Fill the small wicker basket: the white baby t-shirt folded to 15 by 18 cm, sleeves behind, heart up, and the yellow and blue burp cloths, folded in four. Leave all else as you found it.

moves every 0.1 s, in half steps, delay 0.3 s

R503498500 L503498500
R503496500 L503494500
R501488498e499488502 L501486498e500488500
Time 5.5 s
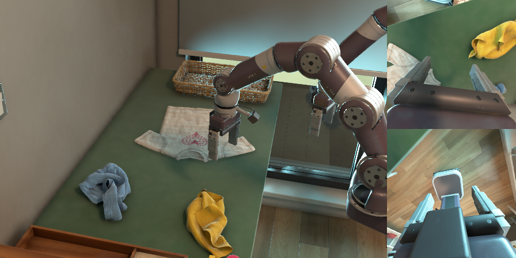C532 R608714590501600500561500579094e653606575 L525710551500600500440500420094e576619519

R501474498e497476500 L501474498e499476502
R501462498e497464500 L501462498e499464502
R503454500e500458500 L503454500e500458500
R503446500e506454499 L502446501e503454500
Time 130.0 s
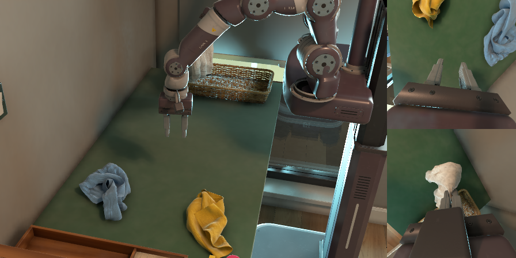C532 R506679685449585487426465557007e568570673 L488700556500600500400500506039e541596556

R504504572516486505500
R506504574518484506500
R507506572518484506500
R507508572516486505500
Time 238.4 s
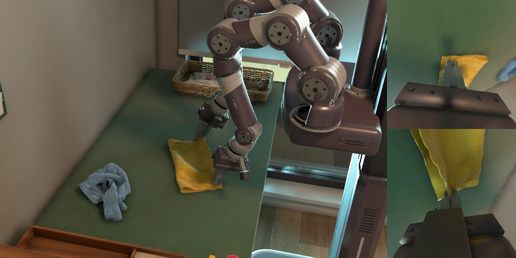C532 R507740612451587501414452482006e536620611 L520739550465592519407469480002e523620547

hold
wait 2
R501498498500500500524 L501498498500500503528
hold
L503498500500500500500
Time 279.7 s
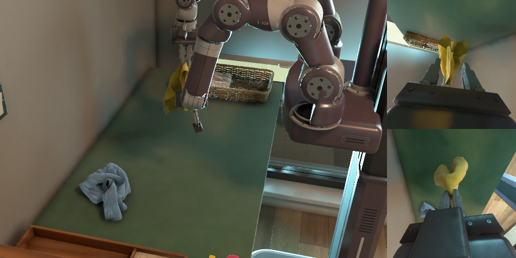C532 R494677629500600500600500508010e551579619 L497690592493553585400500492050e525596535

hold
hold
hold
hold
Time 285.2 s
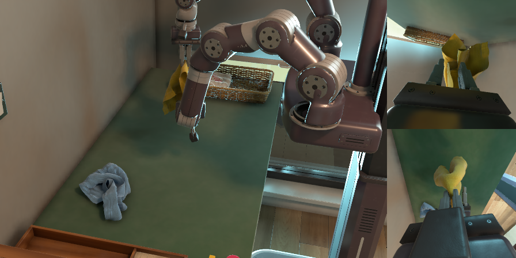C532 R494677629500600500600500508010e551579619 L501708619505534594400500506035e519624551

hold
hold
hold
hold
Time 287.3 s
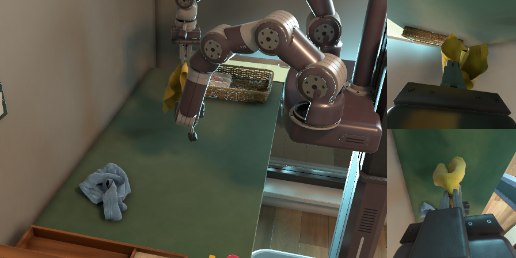C532 R494677629500600500600500508010e551579619 L500709621505534594400500506001e519626552

hold
hold
hold
L499494494495498506500
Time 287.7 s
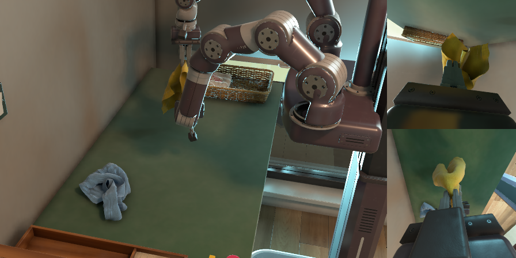C532 R494677629500600500600500508010e551579619 L500709621505534594400500506001e519626552

L498490489489494512500
L496484485483490517500
L494482481479488522500
L495482479478486524500
L494482478478486524500
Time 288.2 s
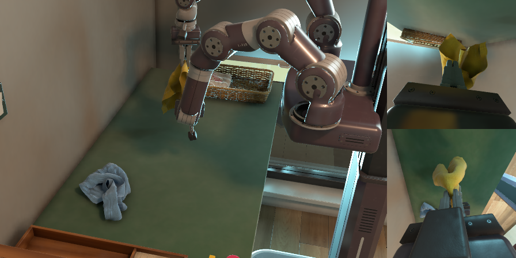C532 R494677629500600500600500508010e551579619 L499708620502538593400496503001e520622552

L492480480478488524500
L492480480478488524500
L494480478479486522500
L493480475479486522500
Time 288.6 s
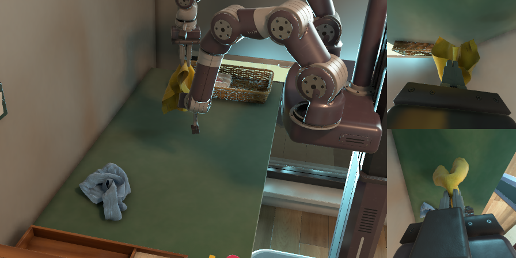C532 R494677629500600500600500508010e551579619 L498705616488549586402482496001e526611552

L492478477478486524500
L492478477478486524500
L492478477478486524500
L492478477479486522500
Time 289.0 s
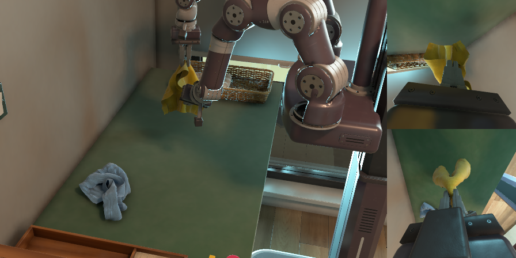C532 R494677630500600500600500508010e551579619 L496700611469560574408463491001e534602552

L494480481481488519500
L497484488487492515500
L497492493
L500498497498498503500
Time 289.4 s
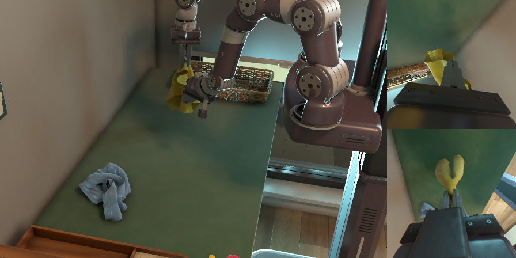C532 R494677629500600500600500508010e551579619 L494696606452564560416447490001e542596552

hold
hold
hold
hold
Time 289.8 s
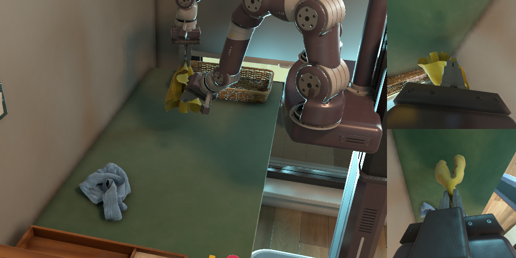C532 R494677629500600500600500508010e551580619 L494694604446564554420441490001e545594553

hold
hold
R501498498500500500520
hold
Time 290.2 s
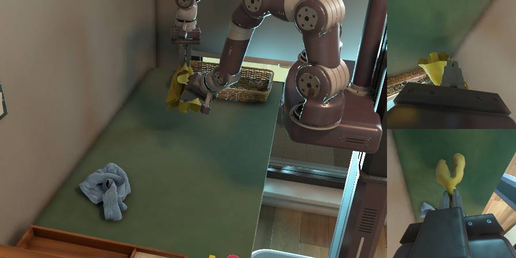C532 R494677629500600500600500508010e551579619 L494694604446564554420441490001e545594553

hold
hold
hold
hold
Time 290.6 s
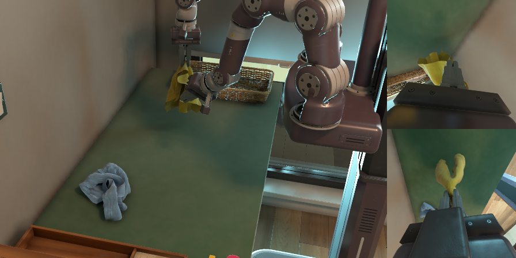C532 R494677629500600500600500508010e551580619 L494694604446564554420441490001e545594553

hold
hold
hold
hold
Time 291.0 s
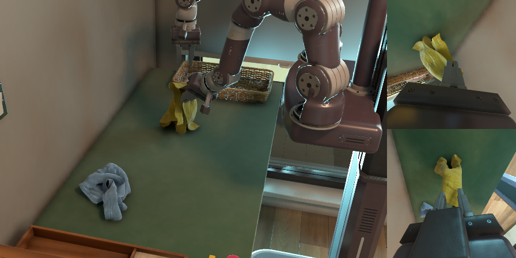C532 R494677629500600500600500508030e551580619 L494694604446564554420441490001e545594553

hold
hold
hold
hold
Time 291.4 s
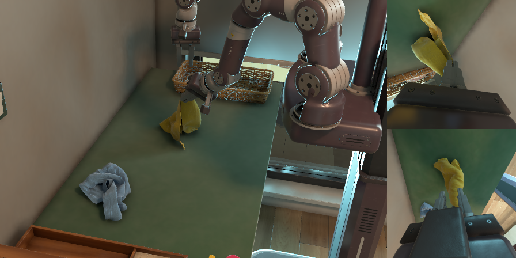C532 R494677629500600500600500508030e551580619 L494694604446564554420441490001e545594553

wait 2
R506498509502494501503 L499486487494500495500
R508498523502488501505 L496474475484500491500
R509498531500480503500 L492464467477500488500
R510498534500474503500 L490458463473502486500
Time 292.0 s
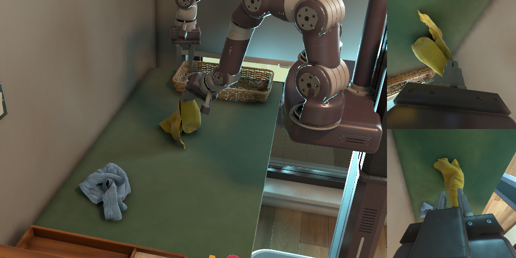C532 R494677629500600500600500508030e551580619 L494694604446564554420441490001e545594553

R509498531503468502500 L489456460472502484500
R506498526503464502505 L489458460475502484500
R504498518502462504500 L489462465478502486500
R505498511504462505500 L489466467481502489500e503482482
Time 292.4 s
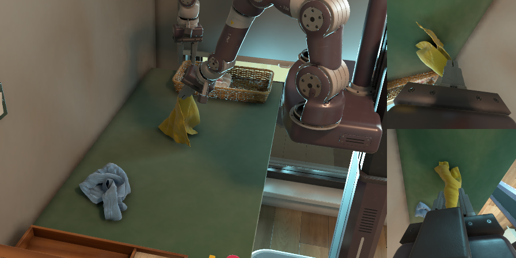C532 R496677636499600500598501522035e552579622 L492688598452576544415447499001e547585548

R504500505505462506500 L491470471484502488500
R502502501505464506503 L494470474485504489500
R500504500507464507500 L492472477487504491500
R501512498507464507500 L492476480489502492500
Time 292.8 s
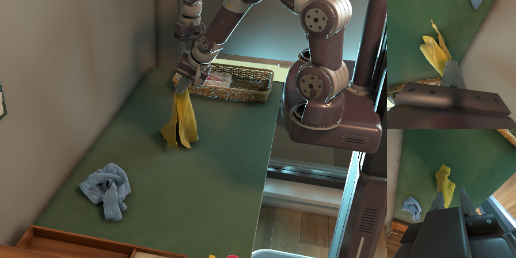C532 R496677640496600501588503548040e554579624 L490680591461587531410456508001e548578544

R501514498507464507500 L494480481490502493500
R501512498509464509500 L495480484492502494500
R503516500510466510500 L495480484492502494500
R503518500510466510504 L496482485492502494500
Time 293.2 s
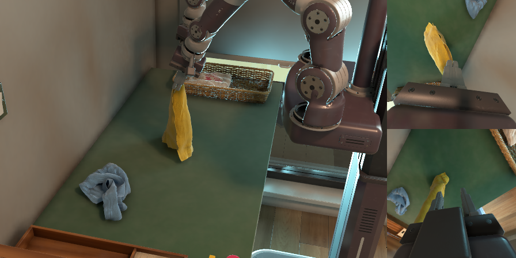C532 R497678641491600503573505568043e555578623 L488675586468591525408464514001e548575541

R503520500510464510500 L496484485495502494500
R501520498510464510500 L495484486495502494500
R502520497513466509500 L497486488494502495500
R501518498513468509500 L497488490495502496500
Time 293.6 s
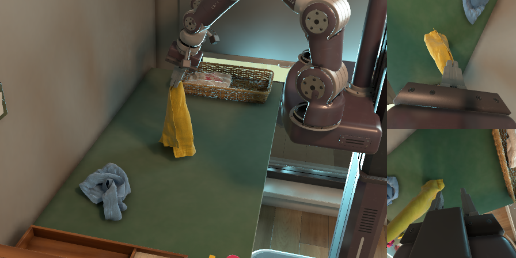C532 R497683641482598506550504587044e556579623 L486670583473594519406469517001e547574540

R503520500513466509500 L497490490497502498500
R500520500516466509500 L499490492497502498500
R503520500516466509503 L499490492497500498500
R504518498514470508500 L499490492498500496500
